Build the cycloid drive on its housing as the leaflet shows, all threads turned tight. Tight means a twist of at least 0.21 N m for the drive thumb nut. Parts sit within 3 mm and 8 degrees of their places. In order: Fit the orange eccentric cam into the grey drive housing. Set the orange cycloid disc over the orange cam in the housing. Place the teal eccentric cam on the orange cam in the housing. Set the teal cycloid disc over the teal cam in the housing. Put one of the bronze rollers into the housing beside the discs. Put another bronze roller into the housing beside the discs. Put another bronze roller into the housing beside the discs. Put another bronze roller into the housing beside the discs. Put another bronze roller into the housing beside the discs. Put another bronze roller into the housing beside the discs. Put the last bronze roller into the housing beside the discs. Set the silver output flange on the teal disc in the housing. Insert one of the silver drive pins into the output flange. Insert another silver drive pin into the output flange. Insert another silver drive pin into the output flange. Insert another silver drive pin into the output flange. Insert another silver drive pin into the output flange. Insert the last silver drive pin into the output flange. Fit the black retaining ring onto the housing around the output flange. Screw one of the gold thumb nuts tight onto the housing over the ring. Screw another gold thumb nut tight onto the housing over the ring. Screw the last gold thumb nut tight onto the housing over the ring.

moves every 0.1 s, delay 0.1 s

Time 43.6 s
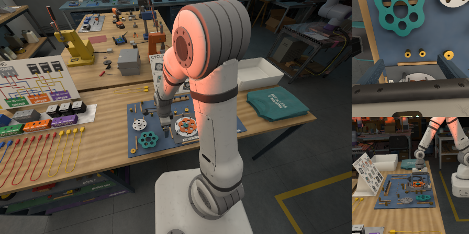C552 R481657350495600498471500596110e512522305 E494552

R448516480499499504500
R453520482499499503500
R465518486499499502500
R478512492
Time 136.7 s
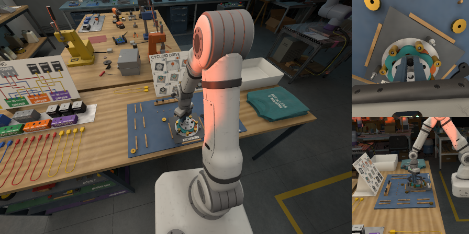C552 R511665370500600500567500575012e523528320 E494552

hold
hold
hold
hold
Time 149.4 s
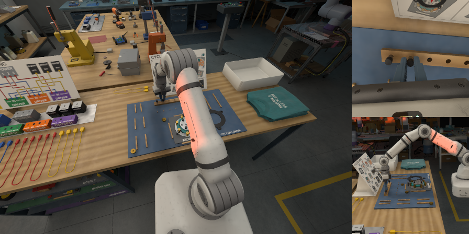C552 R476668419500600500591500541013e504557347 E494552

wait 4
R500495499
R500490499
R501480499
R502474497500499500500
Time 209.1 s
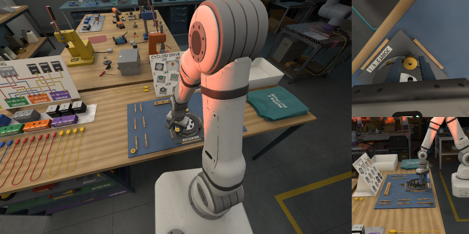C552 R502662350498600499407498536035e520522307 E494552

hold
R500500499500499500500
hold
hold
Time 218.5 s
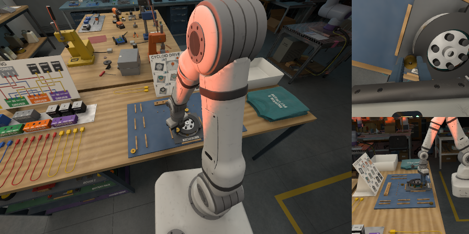C552 R502662350502600502584498553025e519521307 E494552

R500499499500556500500
R500499499500556501500
R500499499500555501500
R500499499500555500500
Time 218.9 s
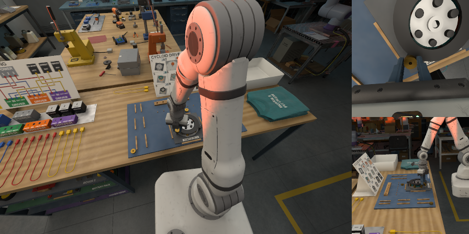C552 R503662350503600500597497474025e518522307 E494552

R500499499500556500500
R500499499500556500500
R500499499500556500500
R500499499500556500500
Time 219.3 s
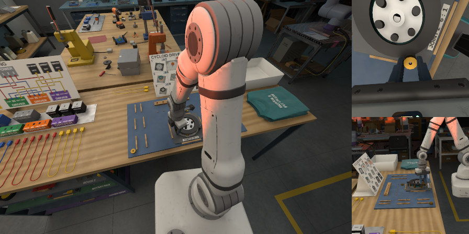C552 R503662350503600498547497412025e518522308 E494552

R499499499500555500500
R499499499500549500500
R500499499500540500500
R500499499500525500500
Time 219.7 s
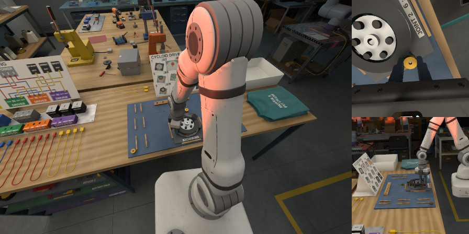C552 R502662350502600497473498404026e518522308 E494552

hold
hold
hold
R500499499499501500511
hold
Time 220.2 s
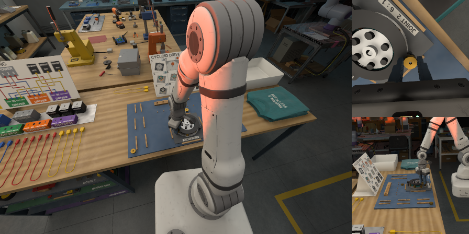C552 R503662350501600497453498412027e519522308 E494552

hold
hold
hold
hold
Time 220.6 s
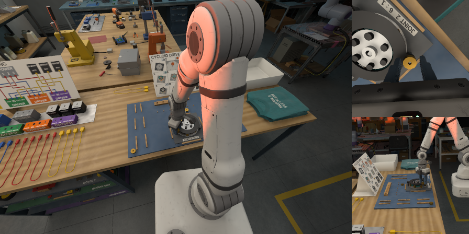C552 R503662350501600497453498412038e519522308 E494552

hold
R500500500
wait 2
R500496500
R500493500
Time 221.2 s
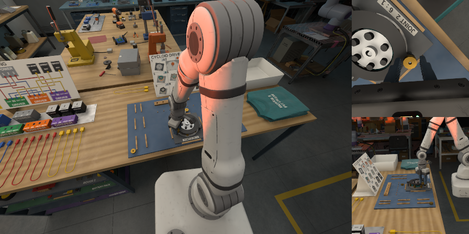C552 R503662350501600496452497412038e519522308 E494552

R501490502501497500500
R502489505500493500500
R505491512500484500500
R507496520500474500500
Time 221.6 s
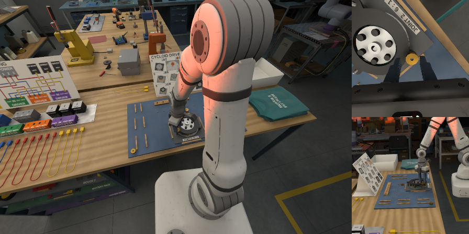C552 R503658351501600497459498409038e520521306 E494552

R510499528501464499500
R512500533501457499500
R513500535501454499500
R513500536501454499500
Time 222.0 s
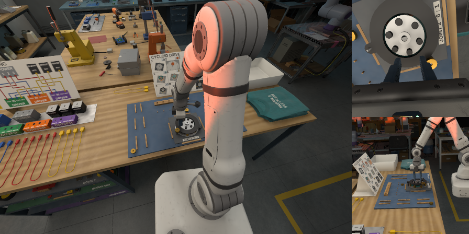C552 R507657364503600499514498401038e521523310 E494552

R513500536501453499500
R512500536501453499500
R512500536502453500500
R512502536502453500500
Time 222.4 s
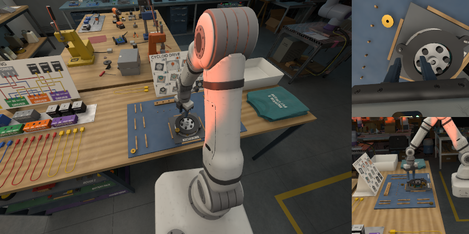C552 R513657379503600502574499432038e523526318 E494552

R512508535501453500500
R511515534501455500500
R510520529501462500500
R507521523501470500500
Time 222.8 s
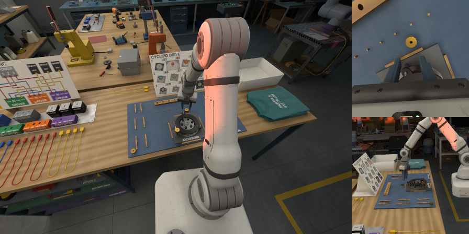C552 R517662394500600504600501492038e526533328 E494552

R504517514501481500500
R502511506501491500500
R501505501501497500500
hold
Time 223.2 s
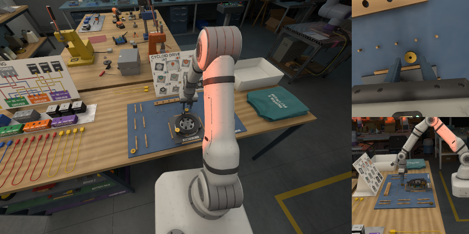C552 R519669399498600505599501516038e527539336 E494552

hold
hold
R499506500500500501500
R499513501
R500515501
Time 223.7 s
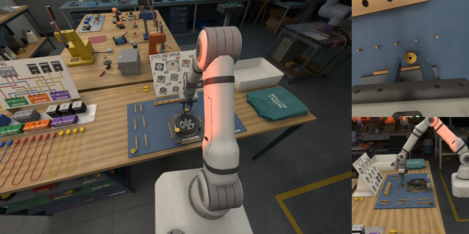C552 R519670399498600505599501517038e527539337 E494552

R500512501
hold
R500502500
hold
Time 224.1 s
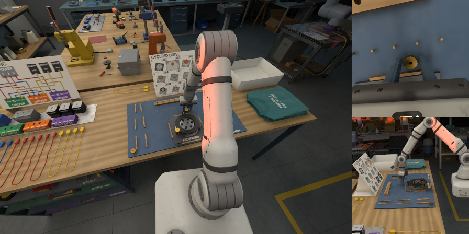C552 R519675399498600505599502517038e526542340 E494552

hold
R500500500500500500462
hold
hold
R500499500
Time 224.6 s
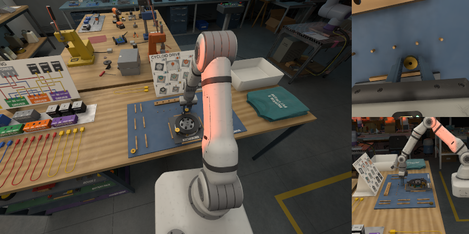C552 R519675399498600505599502517028e526542340 E494552

hold
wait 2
R500495499500498500500
R501489497500495500500
R504478491499485500500
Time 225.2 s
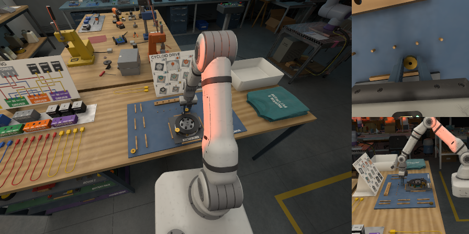C552 R519674399497600505598502518026e526542339 E494552

R506469485499474500500
R509466480500463499500
R510471475499455499500
R511481474499451499500
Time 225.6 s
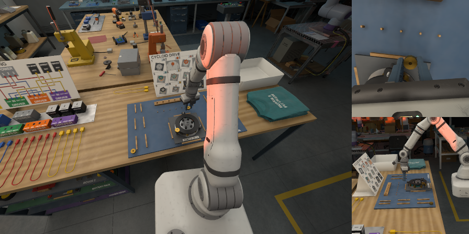C552 R521663394496600503586501551026e529534330 E494552

R511490474499450499500
R512496473500450498500
R512499473500450498500
R511500474500450499500
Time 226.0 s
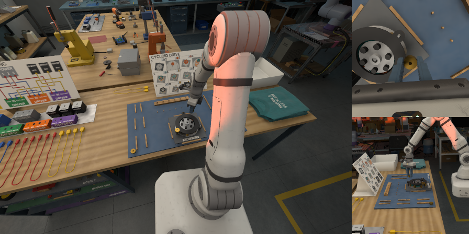C552 R526657383497600500530501595026e531528322 E494552

R511500475500450499500
R512500475500451499500
R512500474501451499500
R512500474501450499500
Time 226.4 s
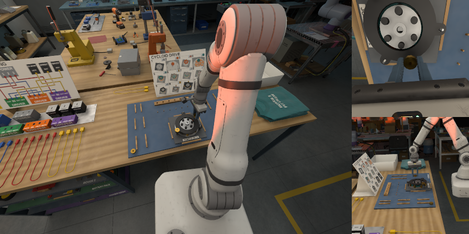C552 R531657372499600498458501591026e533524316 E494552

R511499475501452499500
R509501479500458500500
R507503484500467500500
R505503491500480500500
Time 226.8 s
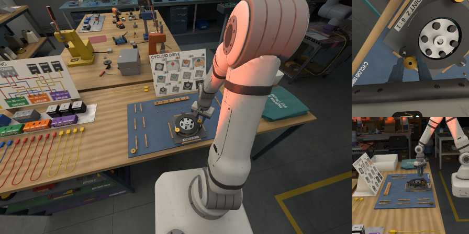C552 R536657361500600499410501544026e535521310 E494552

R502503495500490500500
hold
hold
hold
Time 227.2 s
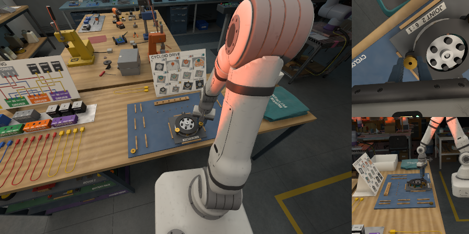C552 R537659358500600499403500525026e535521309 E494552

hold
R500501500
R501503500
R501504500
R500503500
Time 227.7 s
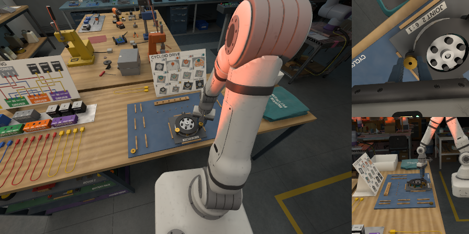C552 R537659359500600499403500525026e535521310 E494552

R499503499
hold
R500502500
hold
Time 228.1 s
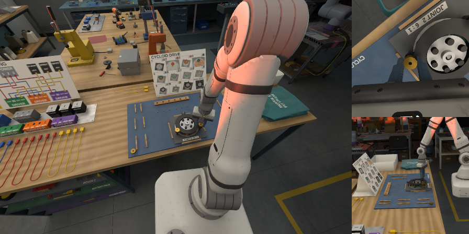C552 R537661358500600499403500525026e535522311 E494552

hold
hold
R500500500501516500500
R500502500501534500500
R500503500500547500500
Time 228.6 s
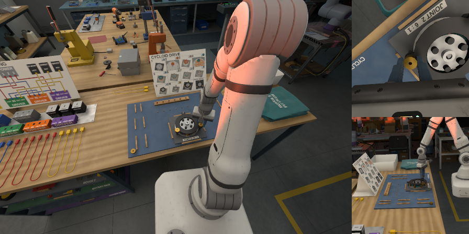C552 R537661359500600499406500533026e535522311 E494552

R500503500499554500500
R500502500500558500500
R500502500500559500500
R500502500500559500500
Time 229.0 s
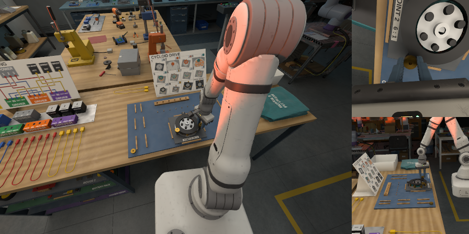C552 R537662359500600499455501589026e535522312 E494552

R500502500500559500500
R500502500500559500500
R500502500500559500500
R500502500500559500500
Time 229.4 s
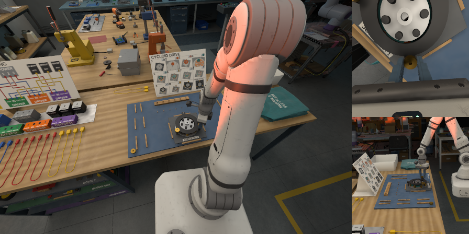C552 R537662359500600499539500592026e535522312 E494552

R500502500500559500500
R500501500500559500500
R500501500500559500500
R500501500500559500500
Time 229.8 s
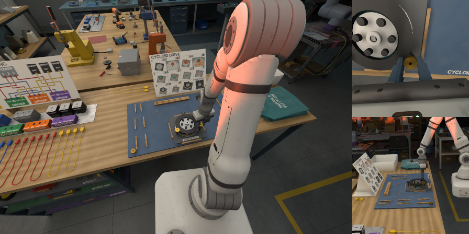C552 R537662359500600499596500529026e535522312 E494552

R500501500500559500500
R499501500501559500500
R499501500501559500500
R499501500500559501500
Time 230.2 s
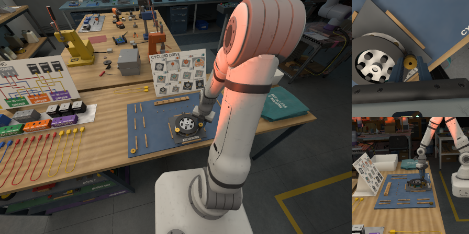C552 R537662359501600500584499445026e535522312 E494552

R499501500500559501500
R500501500500559500500
R500501500500559500500
R500501500500559500500
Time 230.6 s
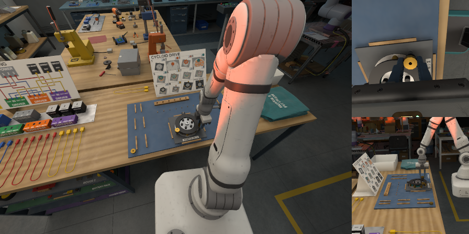C552 R537662359501600499512499401026e535522312 E494552

R500501500501558500500
R500501500501558500500
R500501500500558500500
R500501500500552500500
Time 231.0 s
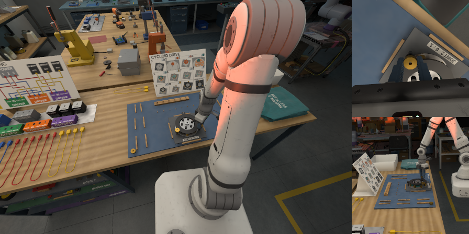C552 R537662359501600499433500426026e535522312 E494552

R500501500500542500500
R500501500500524500500
hold
R500501500500501500500
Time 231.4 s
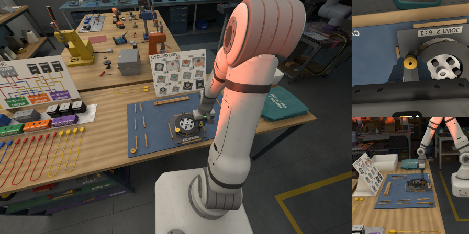C552 R537662359500600499403500477026e535522312 E494552

hold
R500501500500500500510
R500501500500500500509
hold
hold
